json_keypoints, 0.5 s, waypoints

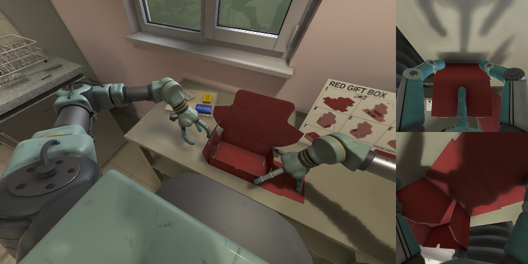R 435 -132 29, -9 31 -95, -93 -37 -3, 142, tips 0 -108 128, 96 55 128, -96 55 128. L 436 205 83, 2 -52 -85, 85 46 -26, 73, tips 0 45 147, 39 -23 147, -38 -22 147. Base. Head 27 52. Camera 91 36 597, 55 29 -79, 46 -89 0
{"right": {"points": [445.7, -169.4, 142.5, 510.4, -102.4, 31.7, 359.8, -162.0, 26.1], "thumb": [0.0, -107.7, 127.9], "index": [96.0, 55.4, 128.1], "middle": [-95.6, 55.5, 128.4]}, "left": {"points": [432.7, 267.8, 185.1, 475.2, 227.0, 70.6, 395.9, 183.7, 94.8], "thumb": [0.0, 45.4, 146.7], "index": [38.9, -22.6, 146.9], "middle": [-37.8, -22.1, 146.8]}, "base": [0.0, 0.0, 0.000], "head": [0.479, 0.901]}

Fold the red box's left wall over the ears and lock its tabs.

{"right": {"points": [444.2, -172.6, 135.4, 508.9, -100.6, 27.7, 358.8, -161.3, 19.1], "thumb": [0.0, -113.4, 122.3], "index": [89.5, 50.4, 133.4], "middle": [-97.6, 55.5, 127.3]}, "left": {"points": [435.2, 199.1, 184.0, 479.0, 153.7, 71.2, 397.5, 110.4, 97.9], "thumb": [0.0, 45.2, 147.1], "index": [39.2, -22.9, 147.0], "middle": [-40.5, -23.8, 146.8]}, "base": [0.0, -0.1, 0.000]}
